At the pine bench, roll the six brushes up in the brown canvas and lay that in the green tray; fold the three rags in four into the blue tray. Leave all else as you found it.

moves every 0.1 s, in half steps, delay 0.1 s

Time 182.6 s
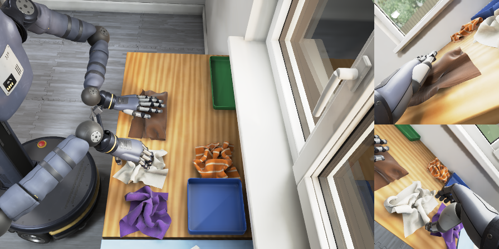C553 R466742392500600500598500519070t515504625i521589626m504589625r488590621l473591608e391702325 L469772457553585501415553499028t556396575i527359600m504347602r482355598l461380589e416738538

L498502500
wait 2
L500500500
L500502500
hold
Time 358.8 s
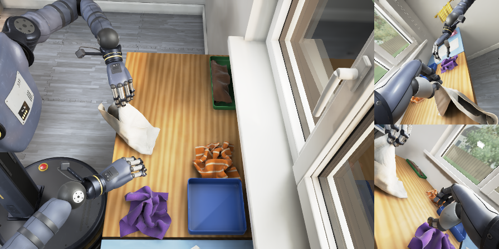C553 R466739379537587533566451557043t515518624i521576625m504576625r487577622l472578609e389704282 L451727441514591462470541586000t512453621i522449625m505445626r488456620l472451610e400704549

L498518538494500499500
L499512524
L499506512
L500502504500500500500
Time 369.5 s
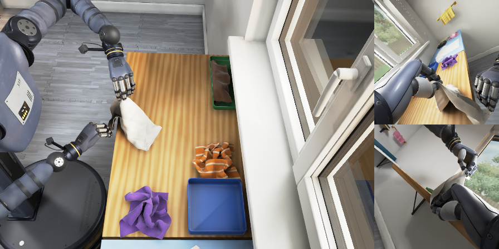C553 R432775443558560555537421548000t514546623i521551626m505547626r487547622l473550610e347764342 L451731450515589457471546584000t512453621i522449625m505444626r488456620l472451610e389701553

R487496471496496504500t500495501i501502499m499506500r500505500l500505500 L504514522
R487494471498496504500t500487501i500509499m499509500r500510500l500511500 L505516526498498500500
R491492471498498504500t500494500i500504500r500504500l501504499 L507516525496496500500
R493490473498498504500t500489500i500510500m500511500r500511500l501507499 L507516525496496498500
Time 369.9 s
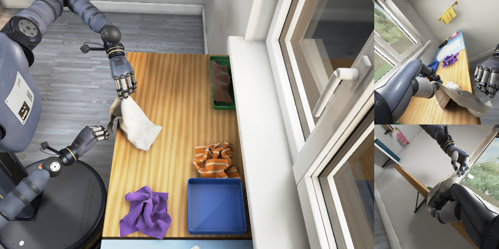C553 R429774437554563556538423551003t515538624i521557625m504556625r487557622l472559610e350762332 L452733454516588456470547583000t512453621i522449625m505444626r488456620l472451610e385699554

R497490472498498504500t500497500i500503500m500505500r500503500l500503500 L507516525498496498500
R499488472498498504500t500492500i500507500m500508500r500508500l500508500 L507518525498496498500
R501488472498498504500t500496500i500503500m500503500r500503500l500505500 L507518525498496498500
R501488472498500504500t500493500i500506500m500506500r500506500l500507500 L505516526498496498500
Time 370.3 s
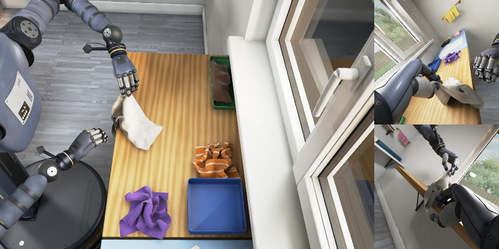C553 R428772431551566555540425552020t515530624i521564625m504564625r487565622l472566609e354759323 L453737460519587454468550581000t512453621i522449625m505444626r488456620l472451610e381697555

R501488472498500504500t500496500l500503500e522478459 L505516526498496498500
R501488470498498504500t500495500i500505500m500505500r500505500l500505500e524476459 L507518527498496500500
R503486470498498504500t500496500i500504500m500504500 L507518525496496500500
R503488472498500504500t500496500i500504500m500504500r500504500l500505500 L505516524
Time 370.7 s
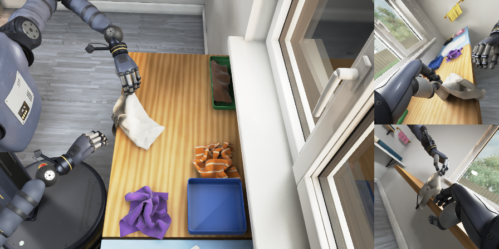C553 R428769425549568555542426553032t515523624i521570625m504571625r487571622l472573609e358754314 L455740466521586453466551579000t512453621i522449625m505444626r488456620l472451610e378695556

R501488472498500504500t500496500i500504500m500504500r500504500l500504500 L505514524498498498500
R501488474498498504500t500496500i500504500m500504500r500504500l500504500 L504510518498498498500
R501488476 L503506510
R500492482500500502500 L502502504
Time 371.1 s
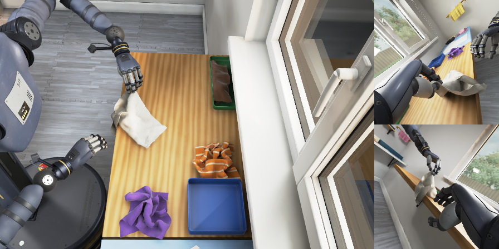C553 R428766418546570555544429555042t515518624i521576625m504576625r487576622l472578609e361749306 L456744471522585452465553577000t512453621i522449625m505444626r488456620l472451610e377694556

R499496488500500502500
hold
hold
hold
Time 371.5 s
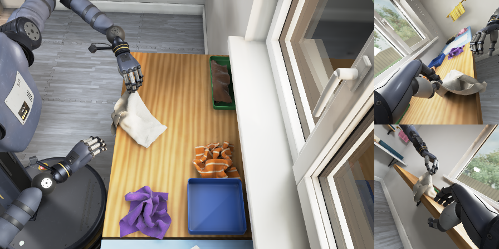C553 R428765415545571555544429555045t514517624i521577625m504577625r487577622l472579609e361746304 L456744471522585452465553577000t512453621i522449625m505444626r488456620l472451610e377694556

L502502502
L507504505
L513504511
L518506514
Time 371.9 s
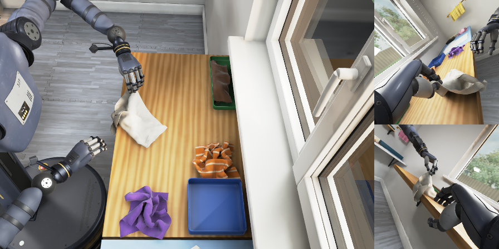C553 R428765416545571555544429555045t514517624i521577625m504577625r487577622l472579609e361746304 L457745472522585452465553577000t512453621i522449625m505444626r488456620l472451610e377694556

L522508518
L524508519
L524508519498502498500
L524510519
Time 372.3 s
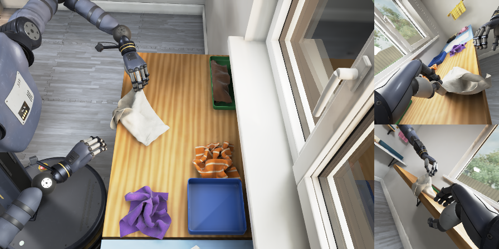C553 R428765416545571555544429555045t514517624i521577625m504577625r487577622l472579609e361746304 L462746476522584451465554577000t512453621i522449625m505444626r488456620l472451610e379697555

L524510519
L526508521
L526508519500502500500
L524508519
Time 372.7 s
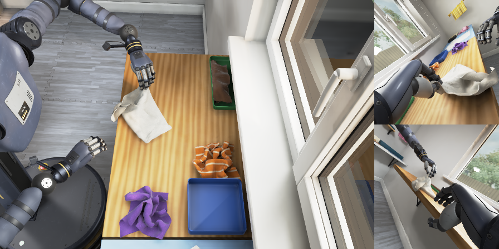C553 R428765416545571555544429555045t514517624i521577625m504577625r487577622l472579609e361746304 L468748480522584450466554577000t512453621i522449625m505444626r488456620l472451610e382701554

L522508518e516506496
L520508516e514506496
L515506512
L509504507
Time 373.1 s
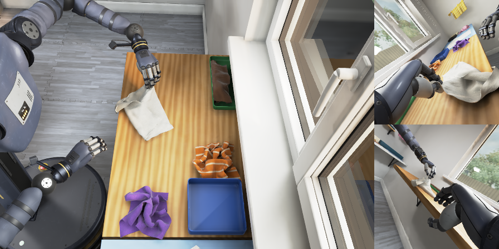C553 R428765416545571555544429555045t514517624i521577625m504577625r487577622l472579609e361746304 L472750484522584450467554577000t512453621i522449625m505444626r488456620l472451610e385704553

L504500504
hold
hold
hold
R503496506498502502500
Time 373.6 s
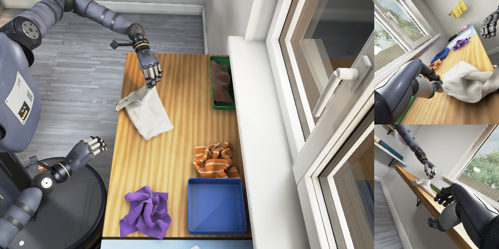C553 R428765416545571555544429555045t514517624i521577625m504577625r487577622l472579609e361746304 L473750485522584450467554577000t512453621i522449625m505444626r488456620l472451610e386705553

R504490516496504504500t501501500l500499500
R505484528493506509500t501500500i500499500m500499500
R506480534491508513500e565524525
R503486524493506509500e554514516
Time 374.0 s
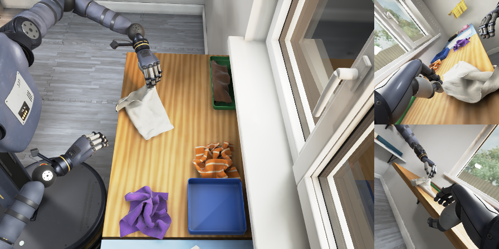C553 R429763420543575550550434556045t515517624i521577625m504577625r487577622l472579609e367748305 L473750485522584450467554577000t512453621i522449625m505444626r488456620l472451610e386705553

Re536498500
R500498502i500501500r500499500e530494495
R506488517497504506500t500505500i500498500m500499500e542512519
R510478537492510515500t500502500m500498500r500498500l500499500e564534555
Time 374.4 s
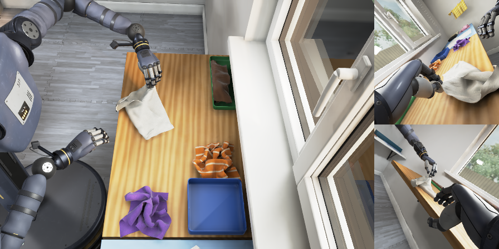C553 R429762422542577547553437556044t515517624i521576625m504576625r487577622l472579609e377750307 L473750485522584450467554577000t512453621i522449625m505444626r488456620l472451610e385705553

R509474549490512517500t500505500m500499500e577542580
R510474551490512517500t499500500m500499500l500498500e569542595
R510478551492514517500t500503500i500499500e552540605
R512486551492514515500t500498500e536534607
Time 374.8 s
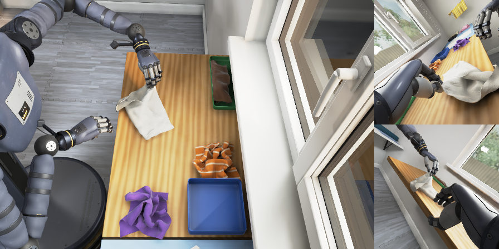C553 R432756433535585538566448554039t515521624i521574625m504575625r487575622l472577609e392758323 L473750485522584450467554577000t512453621i522449625m505444626r488456620l472451610e385705553

R514492553494514515500e526526606
R516496555494516515500t500498500m500499500r500499500
R516496555495516513500
R516496553495516513500
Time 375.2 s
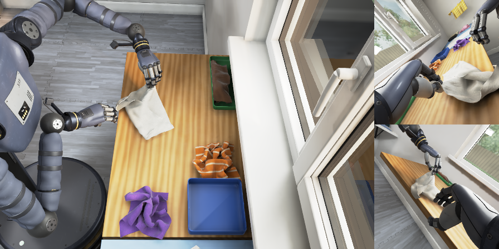C553 R434755444529591530577459549039t515519624i521573625m504574625r487575622l472577609e398764346 L473750485522584450467554577000t512453621i522449625m505444626r488456620l472451610e385705553

R516498553495516513500
R516498553497514512500i500501500m500501500e511494583
R514496551497514512500t500504500i500499500m500499500e524486570
R513496545497514512500t500501500i500500501m500500501e535478559 L500500500
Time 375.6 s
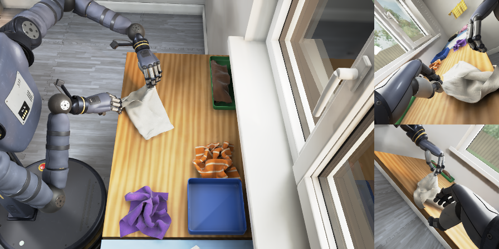C553 R438755456523594524586469540039t515520624i521574625m504574625r487575622l472577609e400765367 L473750485522584450467554577000t512453621i522449625m505444626r488456620l472451610e385705553

R510498533499510510500t500504500i500499500m500499500e530480539
R506500521501506506500t500499500e523486522
R503500510
Ri500501500
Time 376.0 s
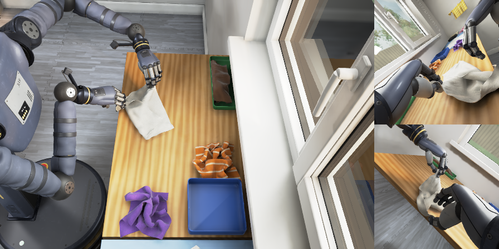C553 R439754462519596522590475534036t515522624i521573625m504573625r487574622l472577609e406761376 L473750485522584450467554577000t512453621i522449625m505444626r488456620l472451610e385705553

Rm500501500
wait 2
R500506502e508498497
R502512504e515494492
R505520508e521490490
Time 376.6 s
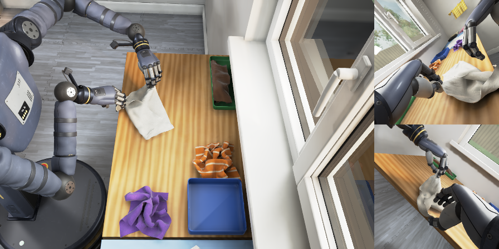C553 R439755463519596522590474535038t515521624i521574625m504574625r487574622l472577609e407760376 L473750485522584450467554577000t512453621i522449625m505444626r488456620l472451610e385705553

R507524509e527488487
R505524508e525488487
R503522506e517492488
R500522504e513494491
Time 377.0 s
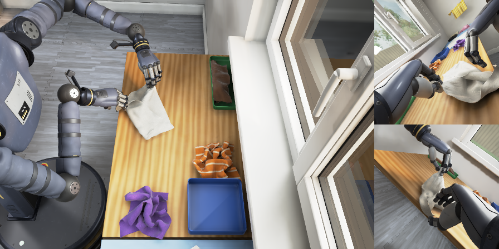C553 R441760464519596522590474534038t515521624i521574625m504574625r487574622l472577609e412758373 L473750485522584450467554577000t512453621i522449625m505444626r488456620l472451610e385705553

R500522502e513494491
R502518500e513494491
R502512500e513492493
R500506500e508494497
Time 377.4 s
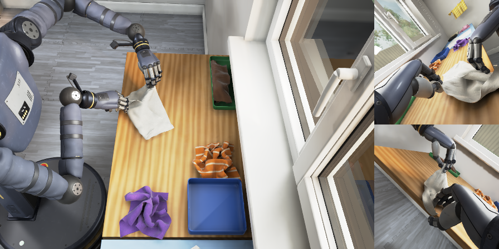C553 R441764465519596522590474534038t515521624i521574625m504574625r487574622l472577609e415757371 L473750485522584450467554577000t512453621i522449625m505444626r488456620l472451610e385705553

hold
hold
Rt500503500i500497500m500497500r500496500l500497500
Rt500504500i500496500m500496500r500494500l500495500
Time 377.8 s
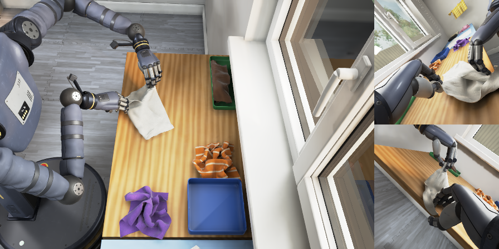C553 R441765465519596522590474534038t515521624i521574625m504574625r487574622l472576609e416756371 L473750485522584450467554577000t512453621i522449625m505444626r488456620l472451610e385705553

Rt500504500i500496500m500496500r500494500
R500500500t500504500i500496500m500496500r500494500l500495500
Rt500503500i500496500m500496500r500494500l500495500
Rt500503500i500496500m500496500r500494500l501495500
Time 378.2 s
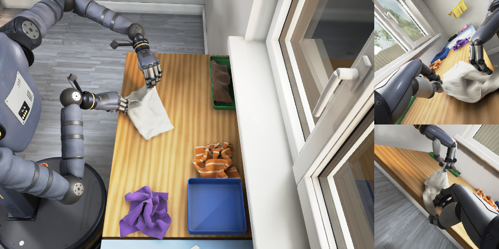C553 R441765465519596522590474535028t515525624i521568625m504569625r487567622l472570609e416756371 L473750485522584450467554577000t512453621i522449625m505444626r488456620l472451610e385705553

Rt500504500i500496500m500496500r500494499l501494500
Rt500504500i500496500m500496500r500494499l500495500
Rt500504500i500496500m500496500r500494500l500495500
Rt500504500i500496500m500495500r500495500l500495500
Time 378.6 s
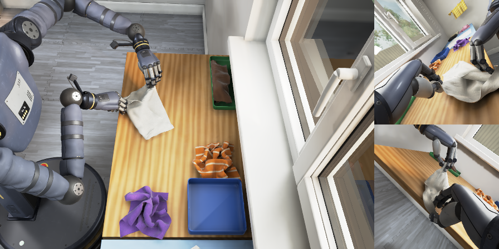C553 R441765465519596522590474535019t515530624i521563625m504563625r487559621l472563609e416756371 L473750485522584450467554577000t512453621i522449625m505444626r488456620l472451610e385705553

Rt500504500i500496500m500495500r500495500l500494500
Rt500504500i500496500m500495500r500495500l500494500
Rt500504500i500495500m500495500r500495500l500494500
Rt499504500i500495500m500495500r500495500l500494500
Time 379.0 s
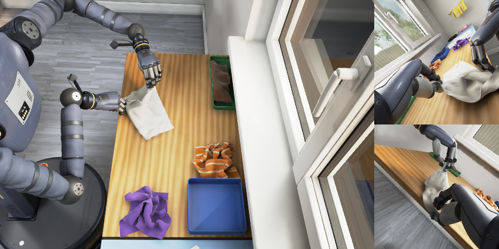C553 R441765465519596522590474535009t516534624i521559625m504558625r487553622l472556609e416756371 L473750485522584450467554577000t512453621i522449625m505444626r488456620l472451610e385705553

Rt499504500i500495500m500495500r500495500l500494500
Rt500505500i500495500m500495500l500495500
Rt500505500i500495500m500495500
Rt500505500i500495499m500495500
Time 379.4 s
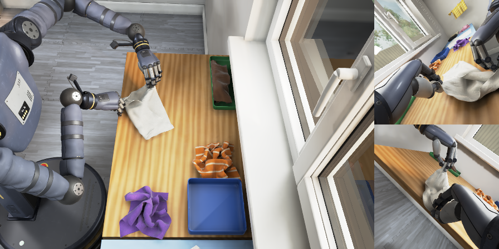C553 R441765465519596522590474535000t515539625i521553626m504552625r487547622l472550610e416756371 L473750485522584450467554577000t512453621i522449625m505444626r488456620l472451610e385705553

Rt500506500i500494499m500495500
Rt500508499
Rt502516494i499491497m500495497
Rt504531486i498483493m501491495
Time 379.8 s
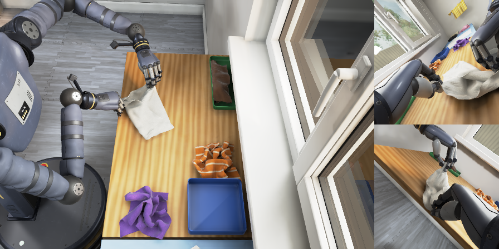C553 R441765465519596522590474535000t515539626i522552626m504549627r487547622l472549610e416756371 L473750485522584450467554577000t512453621i522449625m505444626r488456620l472451610e385705553

Rt506541476i497476488m502488492
hold
Rm502490494
Rt506537478
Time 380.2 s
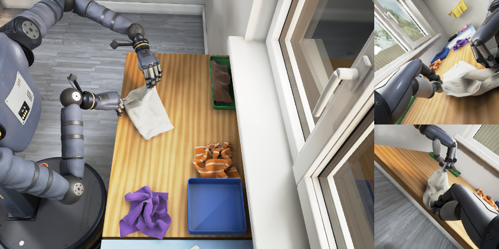C553 R441765465519596522590474535000t514545624i521551626m502547625r487547622l472549610e416756371 L473750485522584450467554577000t512453621i522449625m505444626r488456620l472451610e385705553

hold
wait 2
R501496494500500498500e510494497 L500498498
R505490487e521488490 L500496498
R508484479e530480483 L500492496500498500500
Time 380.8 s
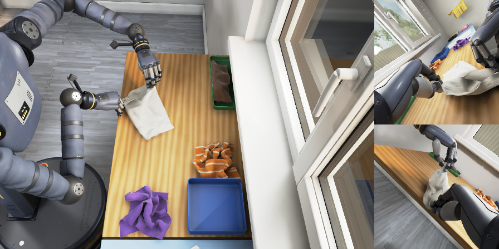C553 R441765465519596522590474535000t514546623i521551626m502548625r487547622l472549610e417756370 L473750485522584450467554577000t512453621i522449625m505444626r488456620l472451610e385705553

R511478471498502500500e526482479 L499488494500494500500
R512474464498502498500e517488476 L499486492500494500500
R514472462498500498500 L499486492498494500500
R514472460498500498500 L499486490498494500500
